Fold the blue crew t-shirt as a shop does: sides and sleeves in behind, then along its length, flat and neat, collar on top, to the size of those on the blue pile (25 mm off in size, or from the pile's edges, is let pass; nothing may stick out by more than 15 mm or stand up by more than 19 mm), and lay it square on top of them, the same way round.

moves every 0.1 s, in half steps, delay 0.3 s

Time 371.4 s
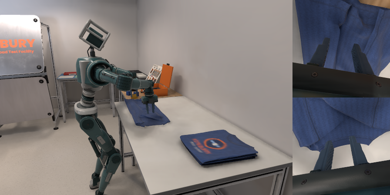C516 R507625571507600502596493529037e467553505 L467629699506600493598495519045e402565746

R508524491499500505538 L501490481505526497500
R507522492 L499492482506526499500
R503522494498500501500 L499494482506528499500
R502522496498500501500 L499494482505528497500
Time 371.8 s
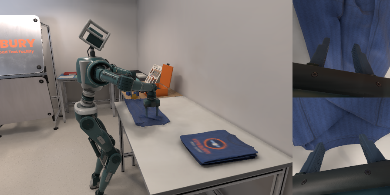C516 R509631568501600501596498529073e468554507 L467627695507600496600493499045e405565745

R502520499 L499496482505528497500
R500520500 L499496482506528499500
R500520500 L501496481506528499500
R502518499 L501496481506528499500
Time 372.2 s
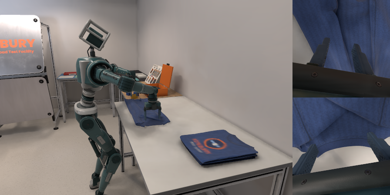C516 R510635567500600500596500529097e470556508 L467625692509600499597491478045e408564744

R500516500 L499496482504528500500
R500516500 L499496482504530500500
R500516500 L499498482506530499500
R500516500 L500500484505528497500
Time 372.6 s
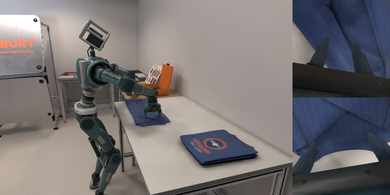C516 R510640567500600500596500529097e471557509 L467624688510599502590492458045e411564742

L500500488502518499500
hold
hold
hold
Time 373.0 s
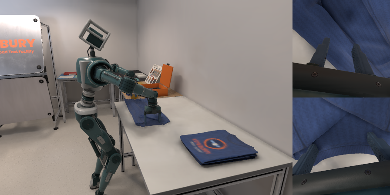C516 R510643567500600500596500529097e471558509 L467624684512599503579493439045e414564741

R503500494 L501500497502504499500
R506500487 L501500495502510499500
R508500482 L501500490502516499500
R509500479 L501500490503518498500
R510502473 L500500488503520498500
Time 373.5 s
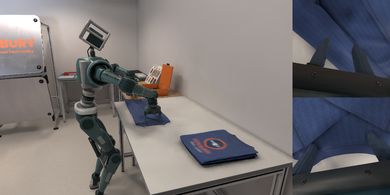C516 R511643565500600500596500529097e471558509 L467624683512599504576493436045e415564740

R511502471 L501500486503524498500e510492497
R512500470 L501500486503526498500
R514500469 L501500486506526499500
R514500469 L501500486506524499500
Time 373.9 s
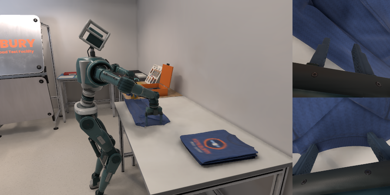C516 R512643561500600500596500529097e469557508 L467624681514599504567494426045e416564740

R512500470 L503500485505524497500
R512500470 L503500485503524498500
R511500471 L501500486504524500500
R512500472 L502500487504522500500
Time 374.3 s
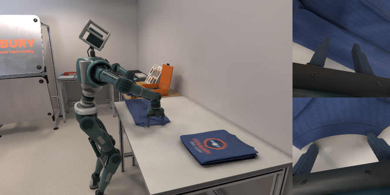C516 R515643554500600500596500529097e467557506 L467624678516599505552496415045e418563738

R509500476 L500500488503520498500
R508500482 L499500491503516498500
R505500485 L500500493503512498500
R504500491 L501500497502508499500
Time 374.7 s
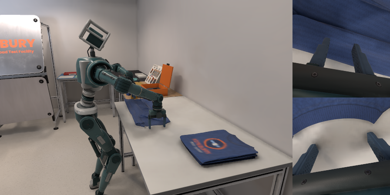C516 R518643548500600500596500529097e465556504 L468624675518598506536499407045e421562737

hold
L500500500
hold
R501498502
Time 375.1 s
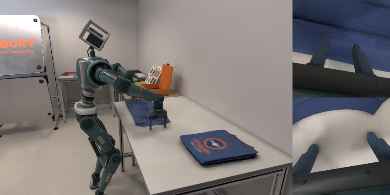C516 R519643545500600500596500529097e464556504 L468624674519598506528500404045e422562736

R499488505
R496478509
R494476513
R491478517
R491484521
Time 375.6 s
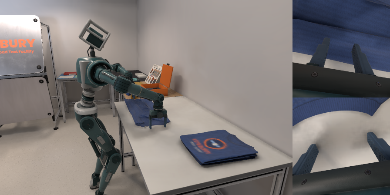C516 R518641546500600500596500529097e464555503 L468624674519598506528500404045e422562736

R491488524
R487492533
R484496540
R482498548e519498512
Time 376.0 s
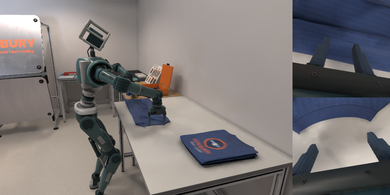C516 R516637551500600500596500529097e464555503 L468624674519598506528500404045e422562736

R479498552
R483498547
R484502537
R491504524
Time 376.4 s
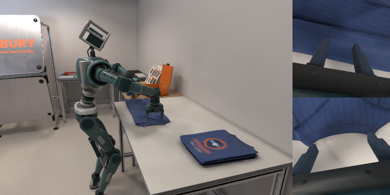C516 R513636559500600500596500529097e466555505 L468624674519598506528500404045e422562736

R496506516
R497512511
R497518506
R498522504
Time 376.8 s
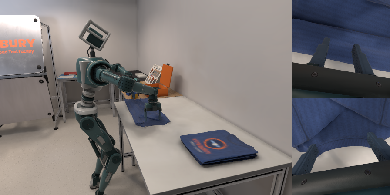C516 R510636566500600499596500529097e470556508 L468624674519598506528500404045e422562736

R499522503
R499514503
R500506500
hold
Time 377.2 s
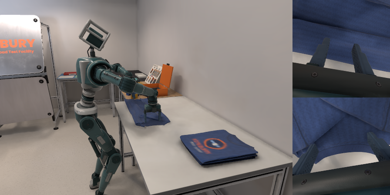C516 R510640568500600500596500529097e471557509 L468624674519598506528500404045e422562736

R500500500
hold
R500504500
R500508500
R500508500
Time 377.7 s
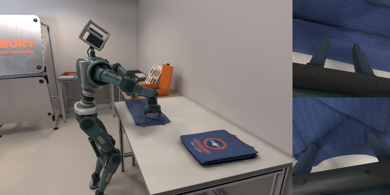C516 R510642568500600500596500529097e472558510 L468624674519598506528500404045e422562736

R500506500
R502504499
R502502496
R503502494
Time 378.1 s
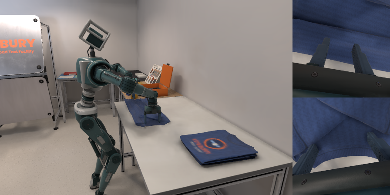C516 R510643568500600500596500529097e472558510 L468624674519598506528500404045e422562736

R503502489
R505502485
R508504482
R509504479
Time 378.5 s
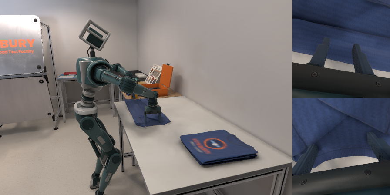C516 R510643567500600500596500529097e471558510 L468624674519598506528500404045e422562736

R508502474
R509502472
R511504471
R511504471
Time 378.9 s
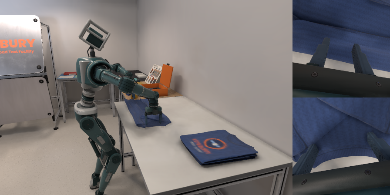C516 R512643563500600500596500529097e470558509 L468624674519598506528500404045e422562736

R511502471
R508502477
hold
R501504497500500500500
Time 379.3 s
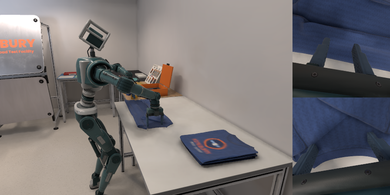C516 R514643558500600500596500529097e468557507 L468624674519598506528500404045e422562736

hold
R501502497
R502502492
R505504485
R507504480
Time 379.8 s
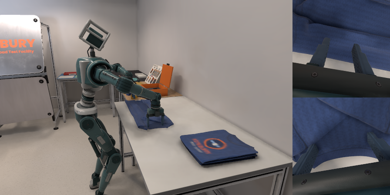C516 R515643556500600500596500529097e467557506 L468624674519598506528500404045e422562736

R509502476
R510504473
R511504471
R512502465
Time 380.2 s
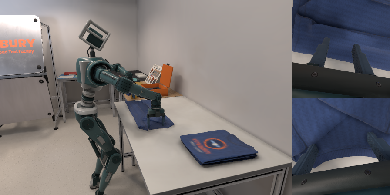C516 R516643553500600500596500529097e467557505 L468624674519598506528500404045e422562736

R514504464
R514504464
R513502462
R515504461
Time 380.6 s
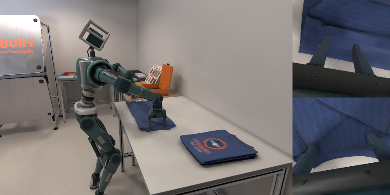C516 R518643548500600500596500529097e465556504 L468624674519598506528500404045e422562736

R515504461
R515504461
R515504461
R513504462
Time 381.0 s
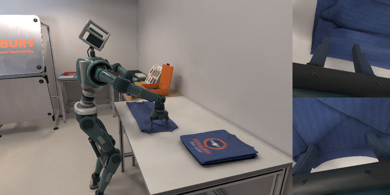C516 R521643540500600500596500529097e464556503 L468624674519598506528500404045e422562736

R513504462
R512504465
R511504468
R511504471
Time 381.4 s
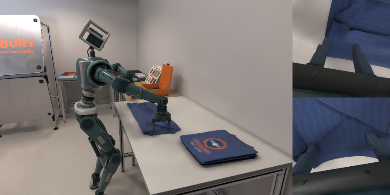C516 R524643533500600500596500529097e463556503 L468624674519598506528500404045e422562736

R510504473
R508504477
R506504483
R503504489
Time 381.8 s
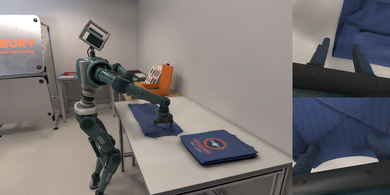C516 R526643526500600500596500529097e463556502 L468624674519598506528500404045e422562736

hold
hold
hold
R501492497500500500490
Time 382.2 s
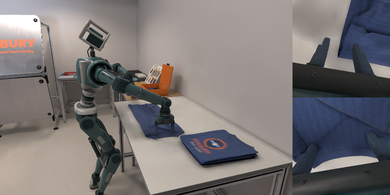C516 R528643523500600500596500529097e463556503 L468624674519598506528500404045e422562736

R501480497500500500490
R500472500500500500490
R498470501500500500460
R500470500500500500460
R501470502500500500466
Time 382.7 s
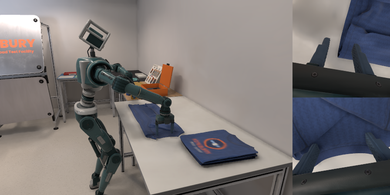C516 R528640522500600500596500529087e461555502 L468624674519598506528500404045e422562736

R501470509500504500500
R497468518500506500500
R496468533500510500500
R496466544498516501500
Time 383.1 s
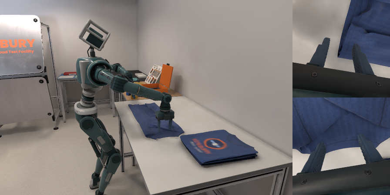C516 R528635523500600500596500529060e460554501 L468624674519598506528500404045e422562736

R495466559498520501500
R494466569500524500500e517494509
R493466576500528500500e519492510
R492468574500526500500e521494513
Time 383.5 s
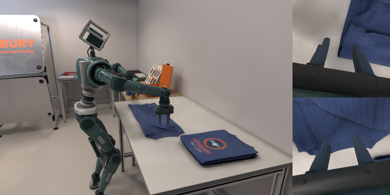C516 R527627529500600500598500521044e460553501 L468624674519598506528500404045e422562736

R495480547500516500500
R498492517
hold
hold
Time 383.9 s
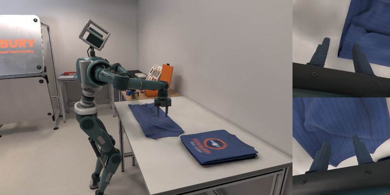C516 R525620545500600500600500502044e464552503 L468624674519598506528500404045e422562736

R500500535501512502500
R499498570499524503500
R498498584498528501500
R498498584498528501500
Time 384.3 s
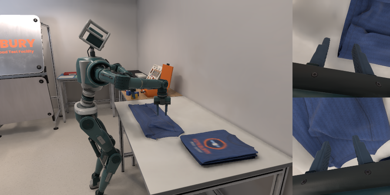C516 R525619547500600500600500499044e465552504 L468624674519598506528500404045e422562736

R497498583498528501500
R498498580500526500500 L502502499
R498498580500526500500e540500544 L502502499498500501500
R495498579498526501500e540500549 L501502497
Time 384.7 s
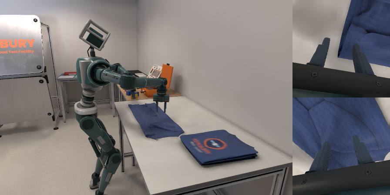C516 R525618564499600499598501480044e473553511 L468624674519598506528500404045e422562736

R495498579498526501500e539500551
R494500577498524501500e536504553
R494498577498522501500e533500553 L502500499
R493500576499522498500 L501502497
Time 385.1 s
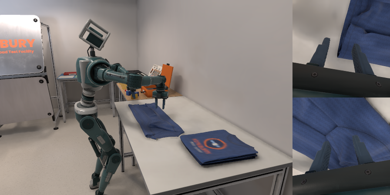C516 R524618581498600498592501461044e482553521 L468624673519598505528500404045e422562736

R492500574497522499500 L501502497498500501500
R492498574498522501500 L501500497
R489500573498522501500
R486500571500522500500 L502504499
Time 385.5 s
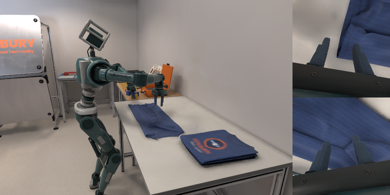C516 R522618598498600498584500445044e490554533 L468625673519598505528500404045e422563736

R485500569499520498500 L502502499
R485500569497518499500 L501502497497500499500
R485502569498518501500 L501502497
R482504568498518501500 L501504497
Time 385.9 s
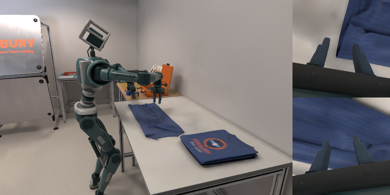C516 R520618614497600497573500432044e495555546 L468625673519598504528499404045e422563736

R481506567497516499500 L501504497498500501500
R483508566497516499500 L501506497
R483510566497518499500 L502506499498500501500
R482512564499516498500 L502506496
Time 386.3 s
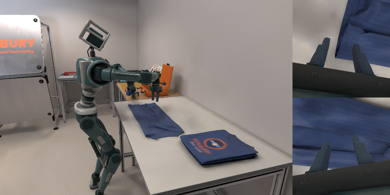C516 R516618629496600495563499422044e497556560 L469626672519598503528498404045e422563736

R482516564499516498500 L502508496498500501500
R483518563498516501500 L501510495
R483518563498514501500 L500510496497500502500
R483520563497514499500 L502510496
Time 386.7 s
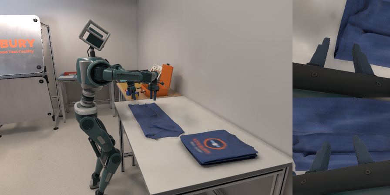C516 R512620644496600494553497415044e497558574 L469627671518598502528497404045e422564735

R483522563497514499500 L502510496497500499500
R482524561499512498500 L502510496497500499500
R484524560499512498500 L502510496497500502500
R484524560497512499500 L501510495497502502500
